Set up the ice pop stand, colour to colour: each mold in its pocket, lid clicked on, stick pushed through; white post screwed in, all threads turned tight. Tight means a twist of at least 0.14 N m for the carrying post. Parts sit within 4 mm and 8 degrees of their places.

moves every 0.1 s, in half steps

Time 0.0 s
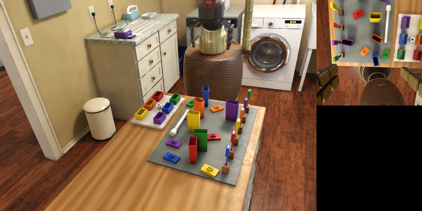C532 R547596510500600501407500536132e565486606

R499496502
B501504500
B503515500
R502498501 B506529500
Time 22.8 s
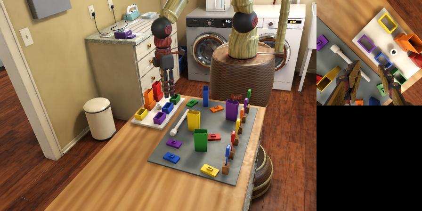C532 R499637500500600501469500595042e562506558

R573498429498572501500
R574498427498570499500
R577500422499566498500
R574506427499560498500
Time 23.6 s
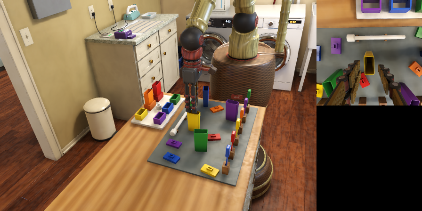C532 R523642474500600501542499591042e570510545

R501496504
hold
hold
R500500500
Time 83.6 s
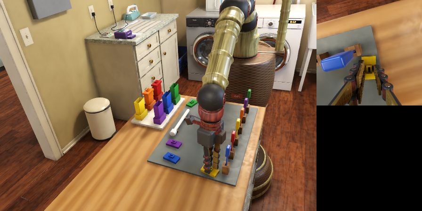C532 R530668413500600500438500421018e567556503

hold
hold
hold
hold
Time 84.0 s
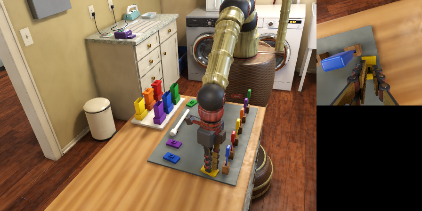C532 R530668413500600500438500421013e567556503

R493482512499502498500
R481458530499508498500
R463442555498518501500
R445446582498528501500
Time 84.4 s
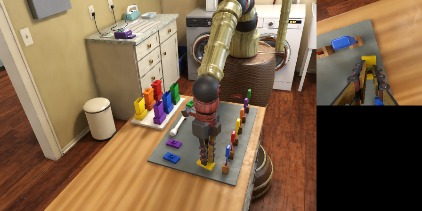C532 R526661419500600499433499426013e566547508

R433454598498536501500
R429462601498540501500
R429464599499542502500
R429464599501544502500
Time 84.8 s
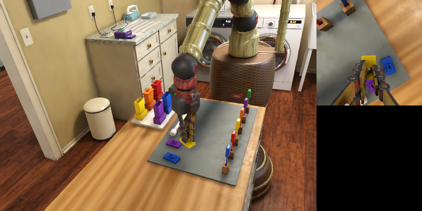C532 R511653440499600497414497448013e560532522

R431462601501546502500
R431462601499548502500
R430462603499548502500
R429460601499548504500
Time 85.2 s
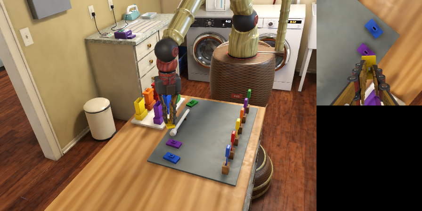C532 R495645462496600496402495482013e556522536

R431462601501548504500
R431462601501546504500
R431462601501544504500
R433462600501542504500
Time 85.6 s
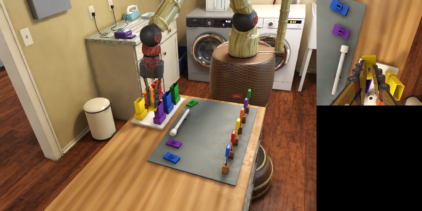C532 R480637484492600497402493517013e552515549

R433470600501540504500
R433484598501536504500
R446510580501528502500
R469538547502516501500
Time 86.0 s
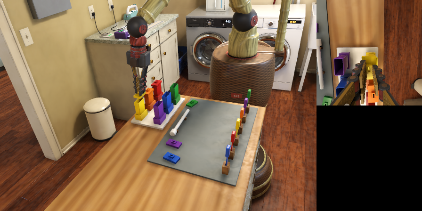C532 R465635504491600499410492543013e547513558

R489542520
hold
R504498499
hold
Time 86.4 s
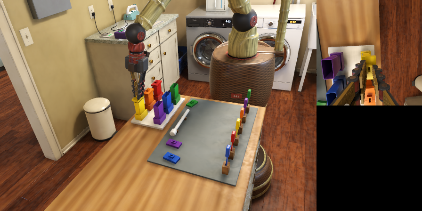C532 R464641507490599501411490545013e545516557

hold
R502498501
hold
R506498498
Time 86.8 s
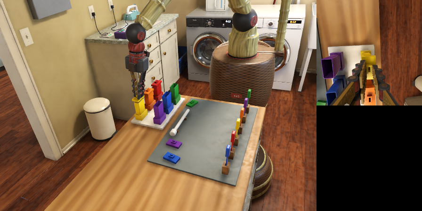C532 R464641507490599501411491545013e545516557

hold
hold
hold
hold
R504500501
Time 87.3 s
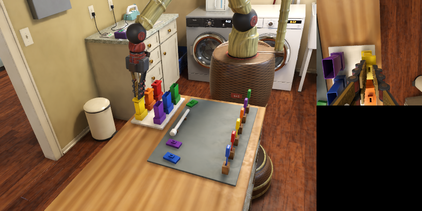C532 R464641507490599501411491544013e545516557

R507504502
R507504502
hold
R500496500
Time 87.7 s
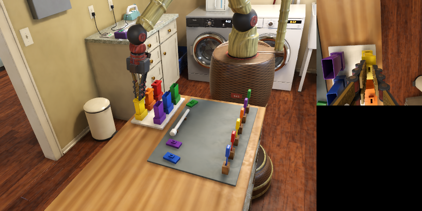C532 R465643507490599501411491544013e545516557

R496496499
R498500501
R502502501
R502502501499502496500
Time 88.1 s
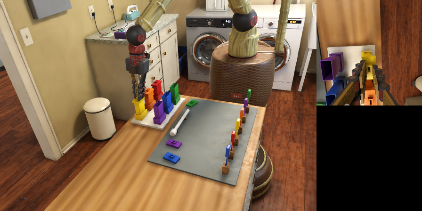C532 R464643506490599501411491545013e544517557

R502500501499500490500
R501502502500500485500
R499504502500500485500
R501510504500500492500
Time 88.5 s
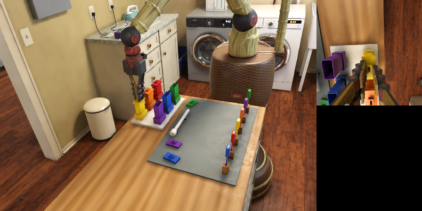C532 R464644506498600501411498545013e540520556

R505516505
R509522504500500500500
R509528504
hold
